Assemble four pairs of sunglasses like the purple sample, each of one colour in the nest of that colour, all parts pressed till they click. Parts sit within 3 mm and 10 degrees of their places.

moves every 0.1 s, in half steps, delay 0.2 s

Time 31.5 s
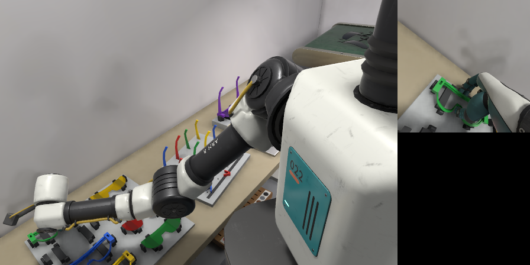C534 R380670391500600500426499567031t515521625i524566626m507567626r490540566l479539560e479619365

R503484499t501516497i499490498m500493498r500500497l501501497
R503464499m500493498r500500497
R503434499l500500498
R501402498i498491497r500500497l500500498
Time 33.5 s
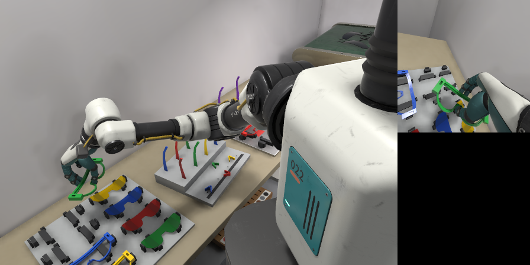C534 R413633396500600500400500509029t515523624i524566626m506566625r490542556l478542551e511608418

R498498499
hold
hold
hold
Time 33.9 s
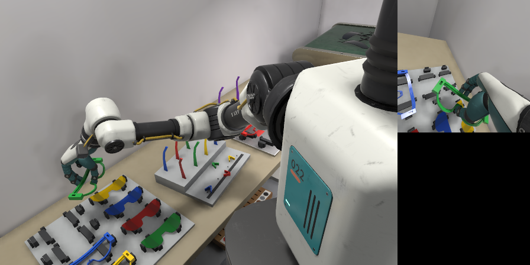C534 R413633396500600500400500509029t515523624i524566626m506566625r490542556l478542551e511608417

B499499499
B495498494
B489495487
B483492480
B478490473
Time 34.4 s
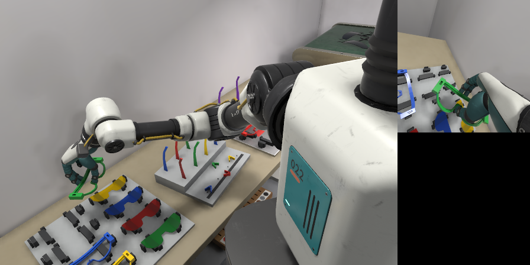C534 R413633398501600500401501510029t515523624i524566626m506566625r490542556l478542551e512609418

B472487466
B467485462
R504496498 B463484457
B460483452
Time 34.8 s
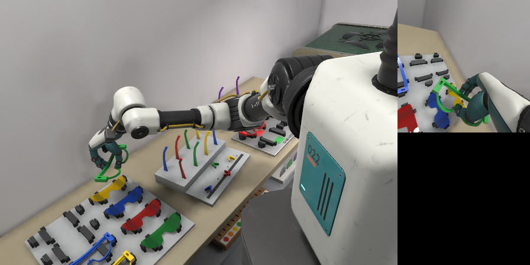C534 R429633414501600500402501518029t515523624i524566626m506566625r490542556l478542551e530608428

B457482449
B455481447
B454480445
B453480444
